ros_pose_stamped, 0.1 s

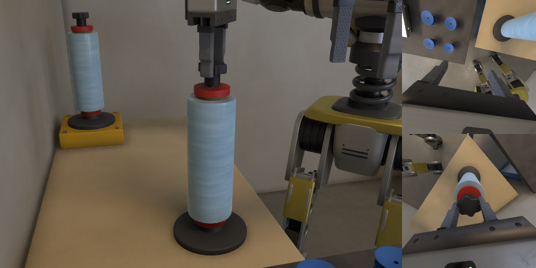R 402 -196 338, 0 0 -100, 98 19 0, 45. L 447 49 381, 0 0 -100, -71 -71 0, 93. Base. Camera 968 138 470, -79 -50 -36, -53 85 0
right_pose: {position: {x: 0.4020, y: -0.1959, z: 0.3380}, orientation: {x: 0.637, y: 0.771, z: -0.002, w: 0.002}}
right_gripper: {position: 0.0453}
left_pose: {position: {x: 0.4469, y: 0.0491, z: 0.3814}, orientation: {x: 0.924, y: -0.382, z: 0.000, w: 0.001}}
left_gripper: {position: 0.0931}
base: {forward: 0.0000, left: 0.0000, turn_left: 0.000}

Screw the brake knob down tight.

right_pose: {position: {x: 0.4020, y: -0.1961, z: 0.3383}, orientation: {x: 0.735, y: 0.678, z: 0.000, w: -0.003}}
right_gripper: {position: 0.0323}
left_pose: {position: {x: 0.4469, y: 0.0490, z: 0.3815}, orientation: {x: 0.924, y: -0.382, z: 0.000, w: 0.001}}
